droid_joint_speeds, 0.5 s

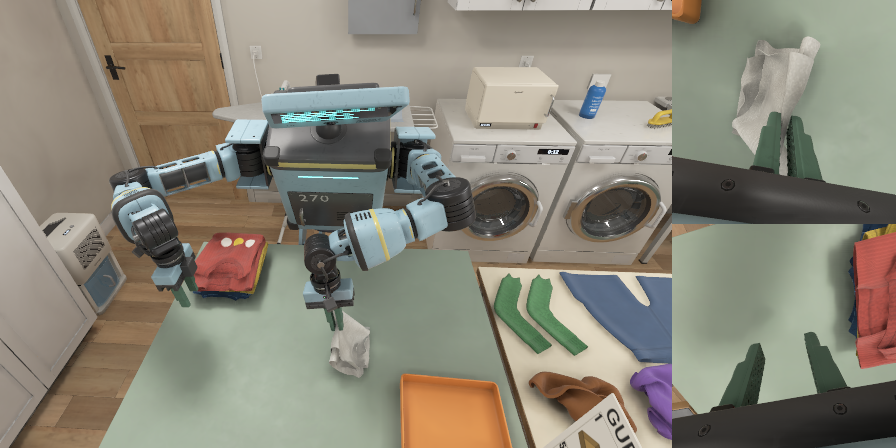R joints 113 61 -76 105 95 -97 135, 486 -321 155, 1 9 -100, -100 1 -1, 40. L joints 130 12 -109 94 92 -82 79, 512 45 99, 17 18 -97, -1 -98 -18, 8. Torso joints 414. Base. Camera 1082 93 869, -78 -6 -62, -7 100 -1

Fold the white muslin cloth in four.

[0.00, 0.00, 0.00, 0.00, 0.00, 0.00, 0.00, 0.63, 0.12, 0.25, 0.09, 0.08, 0.08, -0.09, -0.20, 0.96, 0.000, 0.000, 0.000, 0.000]
